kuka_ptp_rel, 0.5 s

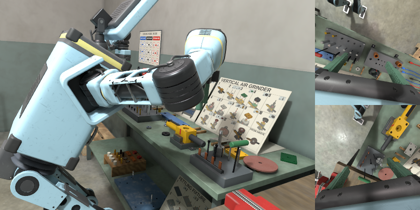R joints 149 74 -93 117 -70 110 -88, 390 -375 232, 0 -1 -100, 71 71 -1, 110. L joints 157 79 -94 122 -64 114 -119, 345 386 255, 0 0 -100, -21 98 0, 110. Torso joints 386. Base. Camera -97 -1007 407, 44 87 -24, 90 -43 7

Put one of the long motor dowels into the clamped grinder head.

R: PTP_REL {A1 0.06, A2 -0.10, A3 0.04, A4 0.11, A5 0.09, A6 0.02, A7 0.22}
L: PTP_REL {A1 0.01, A2 0.20, A3 0.01, A4 0.01, A5 -0.05, A6 0.05, A7 -0.16}
SET_base({forward 62.7, left -67.3, turn_left 2.23})
